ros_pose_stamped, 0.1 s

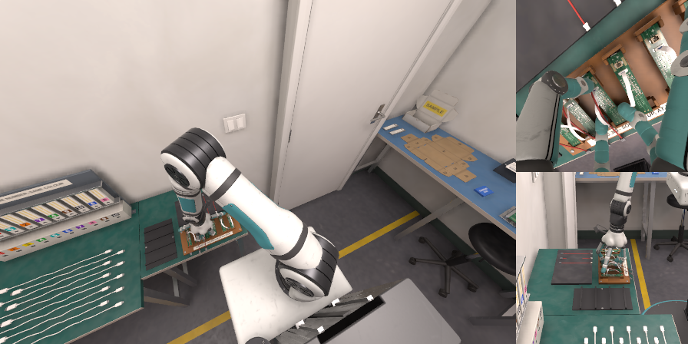R 445 259 836, 14 1 -99, -99 0 -14, 44, tips 0 -30 146, 113 -37 129, 18 24 146, -18 24 146, -113 -36 129. Base. Camera 9 156 1731, 58 -25 -77, -40 -92 0
pose: {position: {x: 0.4448, y: 0.2593, z: 0.8358}, orientation: {x: -0.706, y: 0.705, z: -0.047, w: 0.051}}
gripper: {position: 0.0442}
thumb: {thumb_x: 0.0000, thumb_y: -0.0301, thumb_z: 0.1465}
index: {index_x: 0.1126, index_y: -0.0368, index_z: 0.1291}
middle: {middle_x: 0.0176, middle_y: 0.0242, middle_z: 0.1464}
ring: {ring_x: -0.0181, ring_y: 0.0244, ring_z: 0.1464}
little: {little_x: -0.1127, little_y: -0.0364, little_z: 0.1291}
base: {forward: 0.0000, left: 0.0000, turn_left: 0.000}

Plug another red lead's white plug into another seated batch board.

pose: {position: {x: 0.4437, y: 0.2585, z: 0.8357}, orientation: {x: -0.708, y: 0.704, z: -0.038, w: 0.040}}
gripper: {position: 0.0534}
thumb: {thumb_x: 0.0000, thumb_y: -0.0441, thumb_z: 0.1517}
index: {index_x: 0.1125, index_y: -0.0371, index_z: 0.1293}
middle: {middle_x: 0.0178, middle_y: 0.0243, middle_z: 0.1464}
ring: {ring_x: -0.0179, ring_y: 0.0242, ring_z: 0.1464}
little: {little_x: -0.1131, little_y: -0.0364, little_z: 0.1288}
base: {forward: 0.0001, left: 0.0001, turn_left: 0.000}
